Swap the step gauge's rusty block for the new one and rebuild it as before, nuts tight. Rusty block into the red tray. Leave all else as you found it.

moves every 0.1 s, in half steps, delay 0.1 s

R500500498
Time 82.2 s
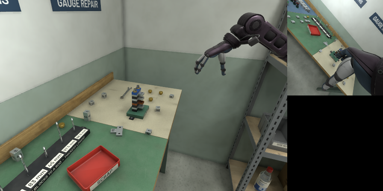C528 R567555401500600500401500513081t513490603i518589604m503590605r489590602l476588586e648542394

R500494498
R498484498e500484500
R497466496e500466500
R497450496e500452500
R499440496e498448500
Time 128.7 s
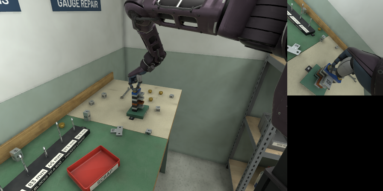C528 R492588430500600500402500520002t513529604i514548605m506538552r492536547l482535543e501500381

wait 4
R504498499
hold
hold
Rt503521491i503481491
R502496500t500504499i500496499
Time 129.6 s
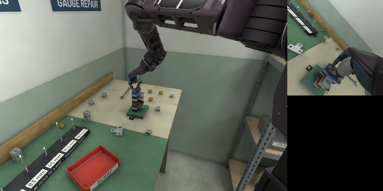C528 R492588430500600500402500518001t513529604i514548605m506538552r492536547l482535543e502500381

Rt500498500i499501500
Rt500496500i499503500
Rt500492500i500507500m500500501r500499501l500500501
R502496498t500479499i500521499m500497503r500498503l501498502
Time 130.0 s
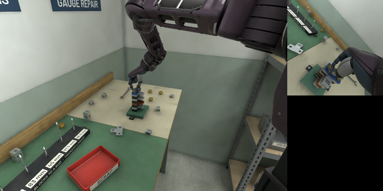C528 R492588430500600500402500518006t514526604i513551606m506538552r492536547l482535543e502500381

R502480498498502502500t499482500i499520499m500499506r500499505l500498504
R503464495496506503500t499488500i499513500r500499504l500499503
R510462484494508501500m500500505l500500502
R519474467494510501500m499500505r500500502l500500501
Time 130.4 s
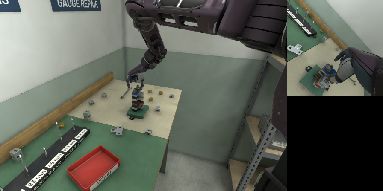C528 R492584430499600498402499520033t513508605i513571605m506537558r492534552l482533546e501497380

R532488446492512501500r500500502l500500501e493472485
R542498432492514503500l500500501e503468495
R538500437492512501500m500500501r500500502l500500501e511464502
R531502452494510501500l500500501e511474506
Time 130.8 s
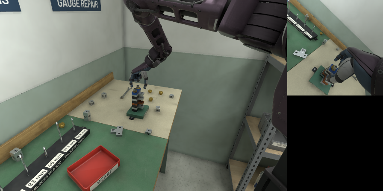C528 R498582420497600494404499528033t513508605i513571606m505537562r492534554l482533547e501491378

R516500473r500500502l500500501e507488505
Rl501500502
hold
hold
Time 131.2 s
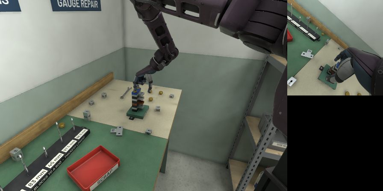C528 R501582415497600492405500531033t513508605i513571606m505536563r492534556l482533549e502489378

hold
Ri500501500
Rt500496500i501506500m500501509r500499504l500499501
Rt500489500i503511500m499510527r499501521l501498512
Rt500484499i504513499m498535540r497522542l499508532
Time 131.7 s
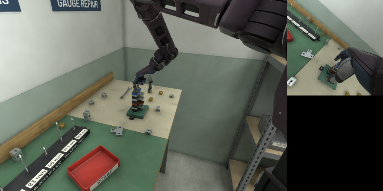C528 R501582415497600492405500531040t513504605i513576606m505537573r492532562l483531553e502489378

Rt500485498i504513498m499546533r497550542l494535540
Rm500539516r499551525l493555524
Rt500496499m500524503r500537505l493547506
Rm500512500r501516498l499523495
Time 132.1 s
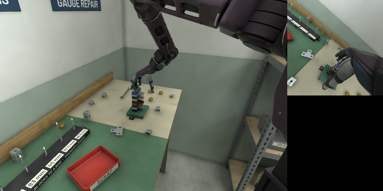C528 R501582415497600492405500531081t513490603i517589604m504583606r490583603l476579590e502489378

Rr500507499l501508496
Rl501504498
R502502498t500508501i500493501m500496499r500495500l500499501
R502510498i500492501r500495500
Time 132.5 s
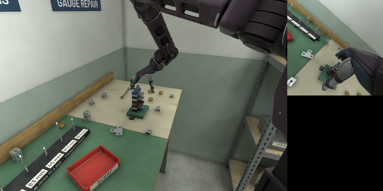C528 R501582415497600492405500531081t512491603i517588604m504588606r490588602l477586587e502489378

R502522498t500507501m500496500r500495500
R500528498i500498500m500499500r500496500
R500526502m500496500
R506516523
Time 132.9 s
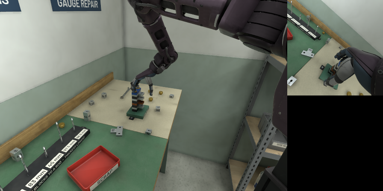C528 R501587416497600492405500531072t513498604i517581605m504584605r490582602l477582589e502492380

R514506548
R519500566
R524500575r498503500
R523502579r498505499
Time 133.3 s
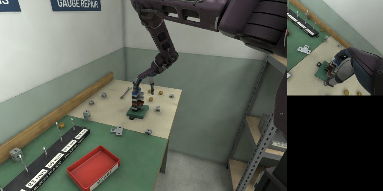C528 R504587425497600492405500530068t512498604i518581605m506576605r490580602l477582589e506496386

R521504578m498506500r499501500
R523502577m499501500r498501500
R521500576m498501500r494507500e545518539
R501504557m498507501r498502500e531514525
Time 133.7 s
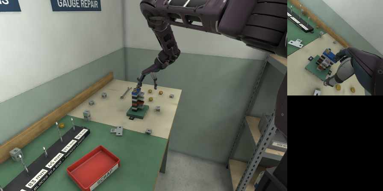C528 R508587437497600492404499529067t512498604i520577606m505578605r491581602l477582589e512500391

R482502525m499502500
R476496478m499500500
R478494441m499499500
R480496426
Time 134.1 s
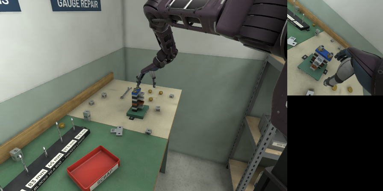C528 R505588439497600492405500531071t512498604i516582605m503581605r489582602l477582589e512500392

R477500423
R479498420i504493502
R481498420
R481498420m501498500r503494501
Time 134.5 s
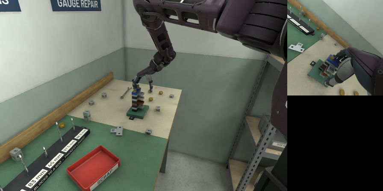C528 R501588427497600492405500532074t512498604i514587604m503581605r489583602l477582589e505495385

R481498422i504493502m501499500e476480467
R498498441r501499500e489486484
R519500468i500500501r503494501
R527500516i500501500r500499500
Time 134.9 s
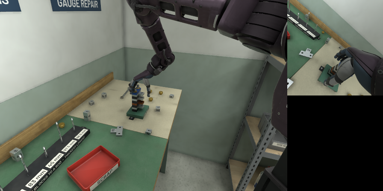C528 R499587415497600492405500531070t512498604i518580606m504581605r490581602l477582589e502492380

R525502551
R522500569
R520500574
R521500578r498505499
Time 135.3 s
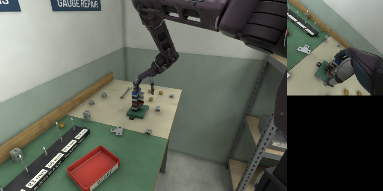C528 R503587423497600492405499530068t512498604i518581605m507576605r490579603l477582589e505495384

R521504578m498507500r500501500
R521502576i498503499m499502500
R518502572m498503500r498505500
R499504553m496506500r499501500
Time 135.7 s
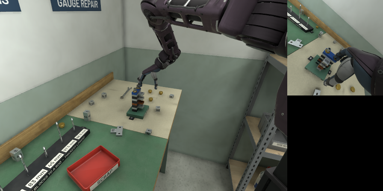C528 R508587439497600492405500530068t512498604i518578606m504580605r490581602l477582589e514501393

R482500525m499501500
R476496478i500501500e486490488
R478494443e474476476
R480496426
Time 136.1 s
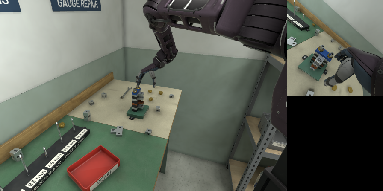C528 R505588439497600492405500531071t512498604i516583605m503581605r489582602l477582589e512500392

R477498425i502498501
R479500420i504493502
R478498418m502494500
R481498420i501499500r503494501
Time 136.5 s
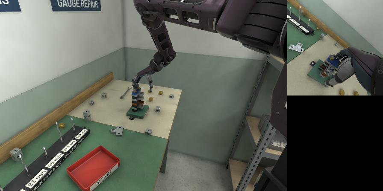C528 R500588427497600492405500532073t512498604i515586604m503582605r489583602l477582589e506495385

R483498424i502494501r501498500
R501500443i500499500m502494501
R519500470m500499501r503494501
R525500514r501498500
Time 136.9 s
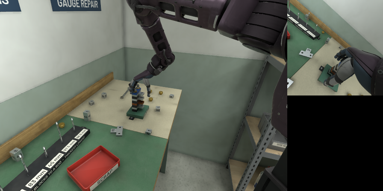C528 R500588416497600492405500531070t512498604i517581605m504580605r490581602l477582589e502493380

R525500551e528510536
R521500567r499500500
R522500573r498504500
R521502578r497505500
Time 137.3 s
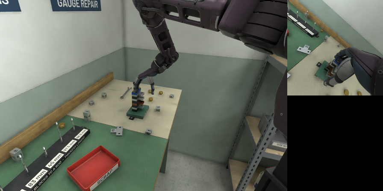C528 R504587425497600492405499530067t512498604i518580605m506575606r490580602l477582589e507495386

R519504578m498507499r499502500
R521502576m499502499r498502500
R520502572m498504500r498505499
R513506555m496508501r500501500
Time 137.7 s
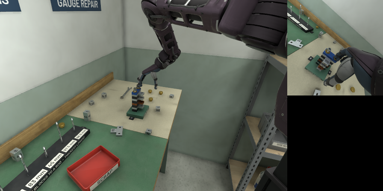C528 R508587439497600492405499530068t512498604i519578606m504580605r489581602l477582589e514500393

R507502527m499502500
Rm499500500
R501494494m500499500r500499500
hold
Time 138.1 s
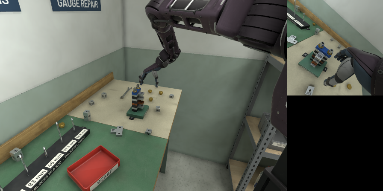C528 R509588443497600492405500531071t512498604i518581605m503582605r489582602l477582589e516501395

hold
hold
hold
hold
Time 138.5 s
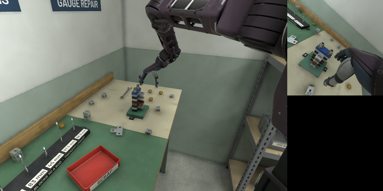C528 R509588443497600492405500531070t512498604i518581605m503581605r489581602l477582589e516502395

R499498494
hold
hold
hold
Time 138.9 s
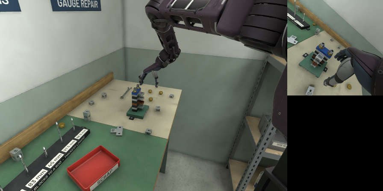C528 R509588443497600492405500531070t512498604i518581605m503581605r489581602l477582589e516501395

R488498498
R477498496
R471498472
R477498447
R480498428
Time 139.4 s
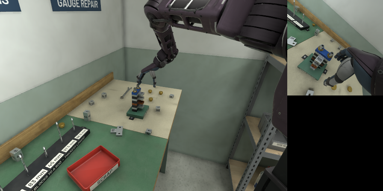C528 R505588440497600492405500531070t512498604i517581605m503581605r489581602l477582589e512500392

R479498422e469476469
R478496416i503493502e470472466
R480496418i501498501m502494500
R481498420
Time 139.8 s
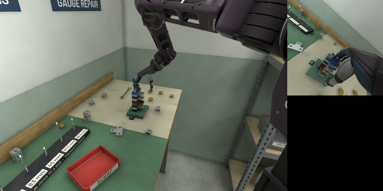C528 R501588428497600493405500532073t512498604i514585604m503582605r488584602l477582589e506494385

R483498424i504494502m501498500
R501498443i501498500
R519500470r503494501
R525500516r501499500
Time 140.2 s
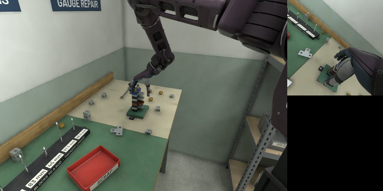C528 R499587416497600492405500531070t512498604i518580606m504580605r489582602l477582589e502492380

R523502551i499501500
R522500569
R522500573r498503500
R521502578m498502500r497507499
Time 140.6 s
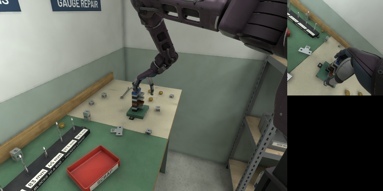C528 R503587423497600492405499530068t512498604i518581606m507576605r491579602l477582589e507496386

R522506582m496508500r498502500e541520542
R521502578r498501500
R518502572m498503500r496506500
R499506555m497508500r499501500
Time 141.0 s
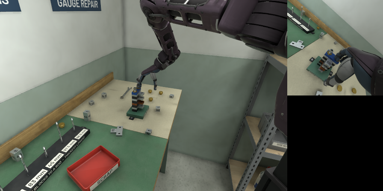C528 R507587435497600492404499530067t512498604i518580606m507574605r490581602l477582589e512498392

R480502526i499503499m499501500
R474496478
R478494443
R482496426
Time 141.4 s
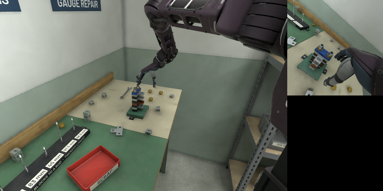C528 R505588441497600492405500531071t512498604i517581605m503581605r489582602l477582589e512499392

R479498422i502498501
R479498420i503493502
R478498418i501498501m502494501r501499500
R479498420r503494501e477478469
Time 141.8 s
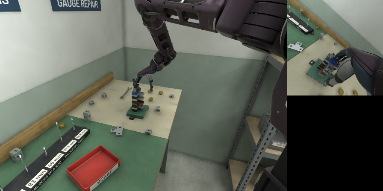C528 R501588428497600493405500532072t512498604i513584604m503582605r488585602l477582589e505495385

R483498422i504493502r501498500e479482471
R501498443i501498500
R520500472r502495501
R525500516
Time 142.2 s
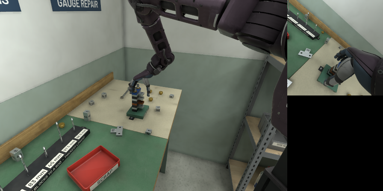C528 R499587416497600492405500531070t512498604i518580606m504581606r489582602l477582589e502492380

R522502549i500501500
R521500567
R524500575r496503499
R521502580m498501500r496507499
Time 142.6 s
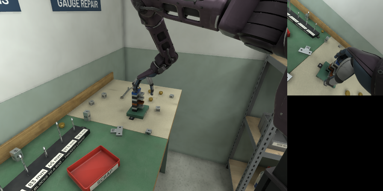C528 R503587423497600492405499530068t512498604i518581605m507576606r492578603l477582589e507495386

R519506580m497507500
R520502574r498503500
R520502570m498504499r498506500
R511506557m495509500r499501500
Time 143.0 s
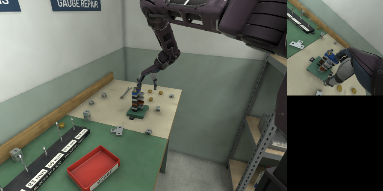C528 R508587437497600492405499530068t512498604i518579606m506577606r490581602l477582589e514500393

R505502530m498502499
Rm499500500
R503494491
hold
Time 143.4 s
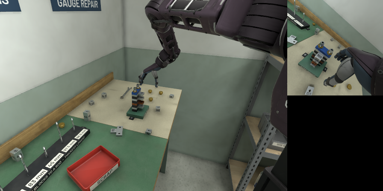C528 R509588443497600492405500531070t512498604i518581606m503581605r489582602l477582589e515501395

hold
hold
hold
hold
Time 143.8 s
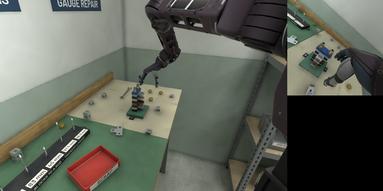C528 R509588443497600492405500531070t512498604i518581606m503581605r489582602l477582589e516501395

Rt500499500i499501500m500495500r500498500
Rt500496500i498504500m500478494r500485498l501493503
Rt500494500i496507499m501460475r501461484l503473502
Rt500493499i496506498m502462462r502455463l506453485
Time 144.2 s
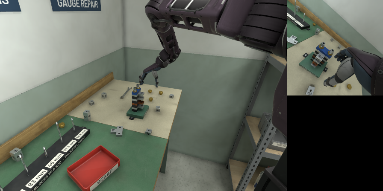C528 R509588443497600492405500531068t512496604i516584606m503567602r489573601l477579590e516501395

Rr502470458l505458465
Rr501489469l503478461
Rm500498494l500497476
Rm500500495
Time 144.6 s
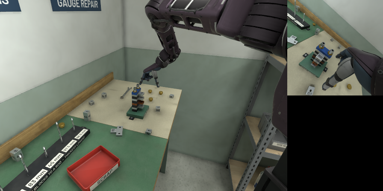C528 R509588443497600492405500531058t512490603i513585605m505536567r491534558l482531557e516501395

R500498498500502500500t500505501i499495500r500500498l500501496
R500494498500508500500t500511501i499488500
R500488498500518498500t500515501i500490500e493486493
R501482496502530498500t500512500e486476486
